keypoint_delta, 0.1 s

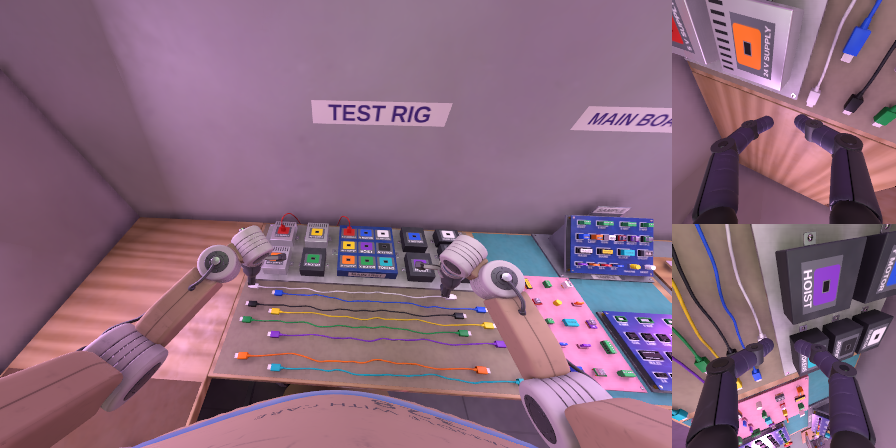R 322 610 322, 25 93 26, 22 -32 92, 24, tips 0 -20 146, 0 20 147. L -260 601 358, -34 89 30, 14 36 -92, 24, tips 0 20 146, 0 -20 146. Base. Head 0 48. Camera 1489, 0 75 67, 100 0 0

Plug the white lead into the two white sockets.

R518519491522494483511504478i500500500 L509525492475493476487500489t500501500i500500500 B500500500
